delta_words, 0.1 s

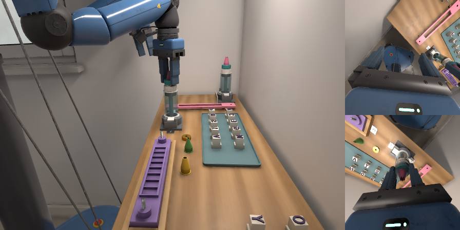R -16 156 699, 0 100 0, -67 0 74, 36. L -109 94 940, 19 98 0, 52 -10 -85, 94. Base. Camera 312, -2 37 93, 100 5 0

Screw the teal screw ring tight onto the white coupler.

R right 1 down 2 away 1 cw 25 close 5 L right 1 away 1 tipaway 0 B500500500
